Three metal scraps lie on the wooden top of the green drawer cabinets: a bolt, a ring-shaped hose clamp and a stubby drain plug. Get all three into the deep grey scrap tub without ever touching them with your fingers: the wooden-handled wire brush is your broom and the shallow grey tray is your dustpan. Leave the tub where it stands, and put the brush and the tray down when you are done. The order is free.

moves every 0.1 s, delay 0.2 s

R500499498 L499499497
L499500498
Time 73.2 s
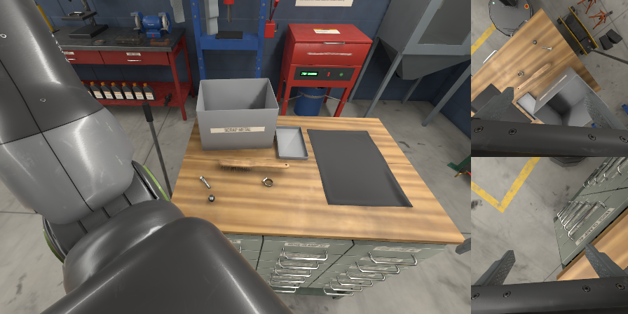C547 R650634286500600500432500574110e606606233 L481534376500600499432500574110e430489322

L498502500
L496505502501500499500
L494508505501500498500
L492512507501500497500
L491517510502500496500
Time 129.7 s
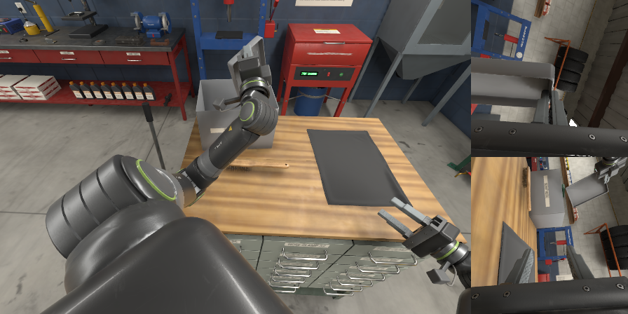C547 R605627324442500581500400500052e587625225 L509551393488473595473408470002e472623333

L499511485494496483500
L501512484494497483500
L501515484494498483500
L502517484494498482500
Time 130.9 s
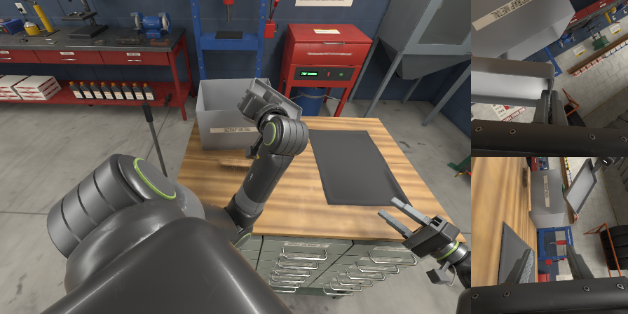C547 R605627324442500581500400500052e587626225 L513577374476522595415448491002e500632304

L509538483489503485500
L509540483488504486500
L510543482488504487500
L511546482487505488500
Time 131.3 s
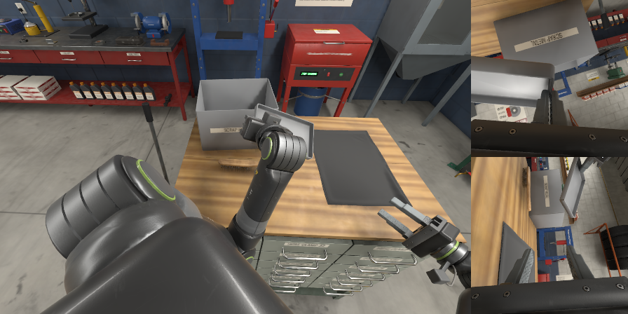C547 R605627324442500581500400500052e587625225 L517594367487541590405468501002e498636292

L512548482486506490500
L512550482485507491500
L511552483485507492500
L510552484485507493500
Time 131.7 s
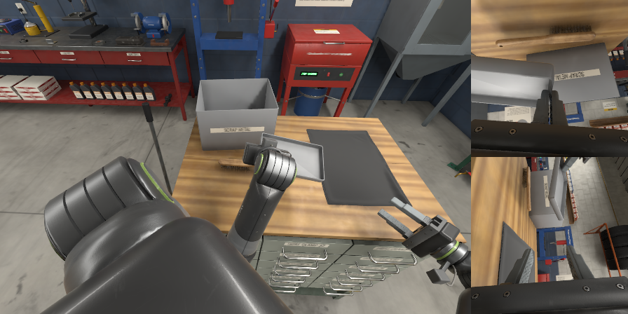C547 R605627324442500581500400500052e587625225 L522615360502560580402486513002e489639280

L508551488487507495500
L505548492490506497500
L502538495494504499500
L500527498
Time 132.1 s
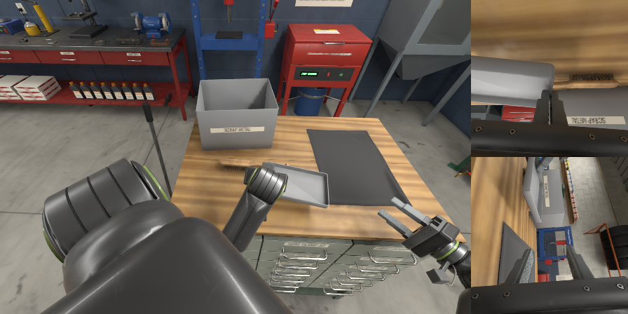C547 R605627324442500581500400500052e587625225 L527638354515574565403498524002e477641275

L500518499
L500512499500500499523
L499506499
hold
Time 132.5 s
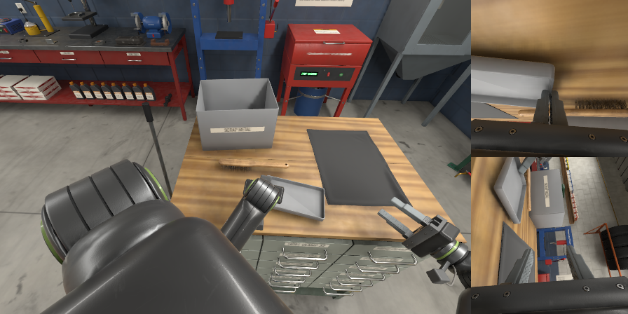C547 R605627324442500581500400500052e587625225 L527650353517576562404499527002e473642272

hold
hold
hold
hold
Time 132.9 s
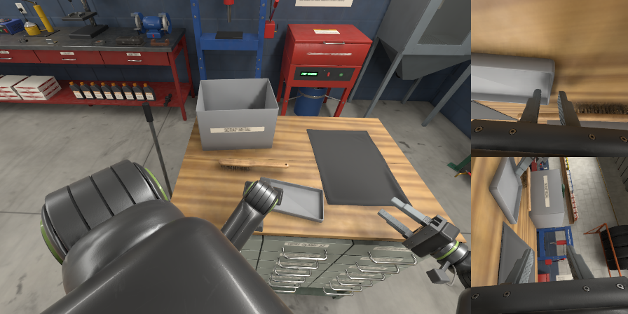C547 R605627324442500581500400500052e587625225 L527651354517576562404500527025e472642272

hold
hold
hold
L499500501
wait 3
L499488499
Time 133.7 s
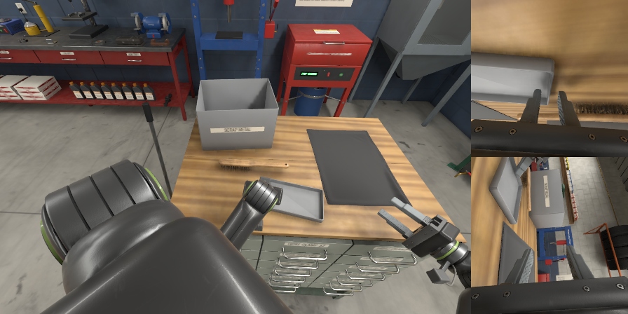C547 R605627324442500581500400500052e587625225 L527651354517576562404500527025e472642273

L499477499
L500467499
L500460499
L499459499
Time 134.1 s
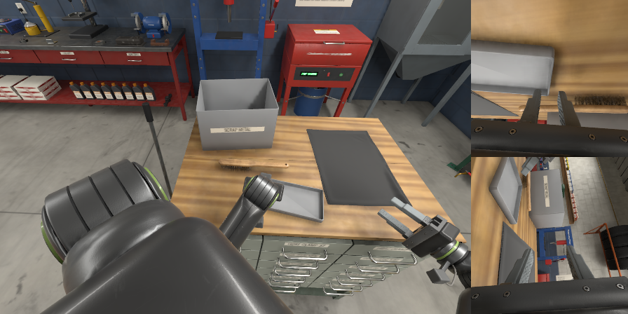C547 R605627324442500581500400500052e587625225 L527642354517576562404500527025e475642277

L499462500
L499470500
L499479499
L499489499
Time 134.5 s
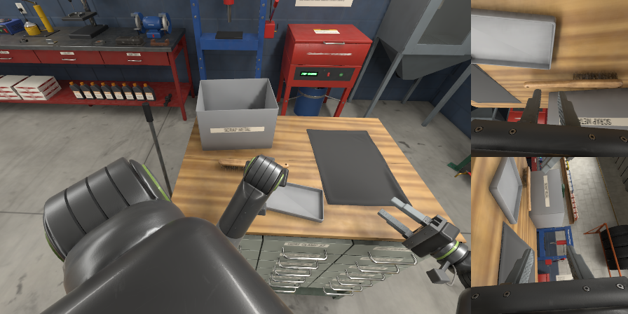C547 R605627324442500581500400500052e587625225 L527626354517576562404500527025e482640289

hold
hold
hold
hold
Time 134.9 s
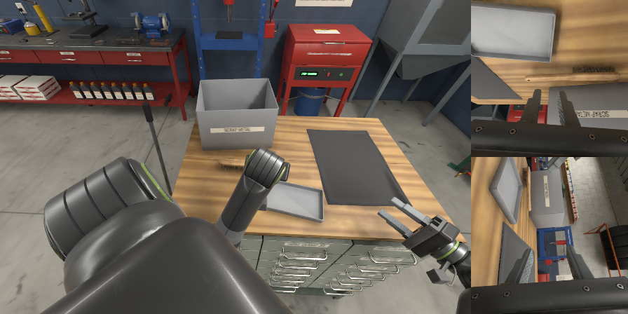C547 R605627324442500581500400500052e587625225 L527624354517576562404500527025e483640291

hold
hold
hold
hold
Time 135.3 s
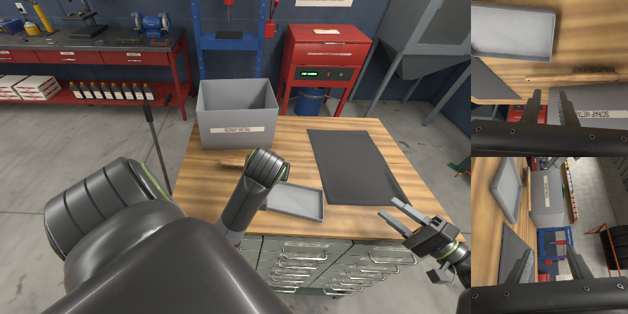C547 R605627324442500581500400500052e587625225 L527624354517576562404500527025e483640291

hold
hold
hold
hold
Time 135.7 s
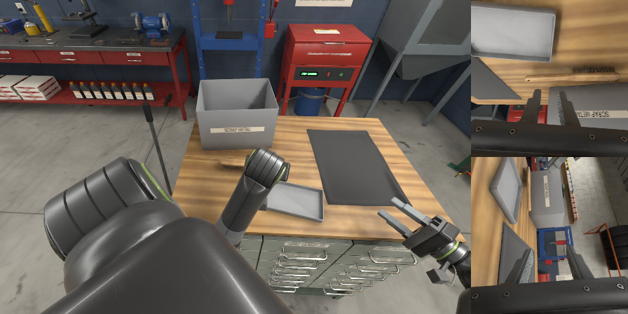C547 R605627324442500581500400500052e587625225 L527624354517576562404500527025e483640291

done
